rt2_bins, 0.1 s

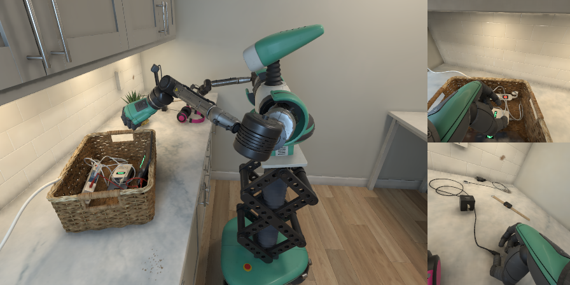R 488 -571 923, 24 14 -96, 68 -73 6, 9, tips 17 30 107, 18 64 108, 6 43 74, -10 40 66, -21 39 60. L 557 226 1155, 35 -50 -79, -83 -56 0, 14, tips 15 -26 124, 15 -67 125, 6 -44 74, -10 -41 66, -21 -40 59. Base. Camera 220 998 1494, 6 -88 -47, -100 -7 1

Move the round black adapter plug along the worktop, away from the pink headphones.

0 128 128 126 128 128 127 231 128 128 128 128 128 128 128 128 128 128 128 128 128 128 128 128 128 128 128 128 128 218 128 128 128 128 128 128 128 128 128 128 128 128 128 128 128 128 128 128
